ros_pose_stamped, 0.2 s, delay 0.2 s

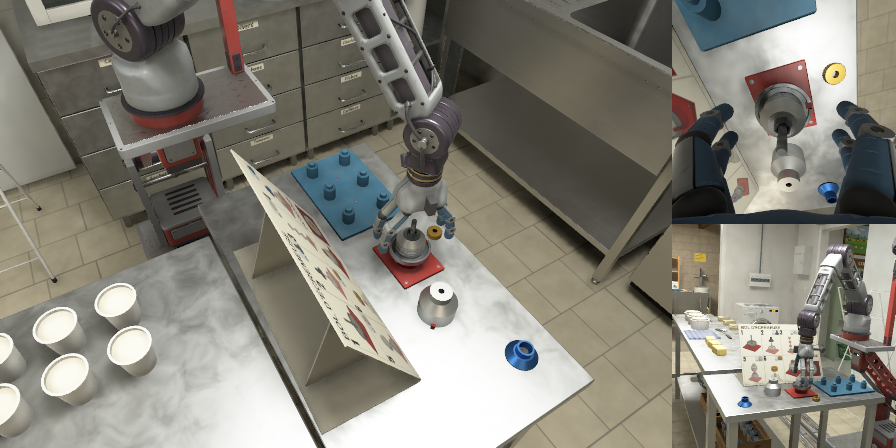R 692 316 945, 1 -2 -100, 23 97 -1, 116, tips 19 -65 147, 18 67 147, -18 68 147, -18 -66 147. Base. Camera 1150 -108 1657, -58 32 -75, 49 87 -1
pose: {position: {x: 0.6918, y: 0.3161, z: 0.9447}, orientation: {x: 0.118, y: 0.993, z: -0.007, w: 0.004}}
gripper: {position: 0.1160}
thumb: {thumb_x: 0.0187, thumb_y: -0.0645, thumb_z: 0.1470}
index: {index_x: 0.0184, index_y: 0.0674, index_z: 0.1470}
middle: {middle_x: -0.0184, middle_y: 0.0680, middle_z: 0.1472}
ring: {ring_x: -0.0184, ring_y: -0.0665, ring_z: 0.1472}
base: {forward: 0.0000, left: 0.0000, turn_left: 0.000}

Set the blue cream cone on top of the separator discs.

pose: {position: {x: 0.6911, y: 0.3168, z: 1.0500}, orientation: {x: 0.118, y: 0.993, z: -0.007, w: 0.004}}
gripper: {position: 0.0914}
thumb: {thumb_x: 0.0187, thumb_y: -0.0547, thumb_z: 0.1461}
index: {index_x: 0.0184, index_y: 0.0510, index_z: 0.1460}
middle: {middle_x: -0.0184, middle_y: 0.0509, middle_z: 0.1462}
ring: {ring_x: -0.0184, ring_y: -0.0505, ring_z: 0.1462}
base: {forward: 0.0000, left: -0.0001, turn_left: 0.000}
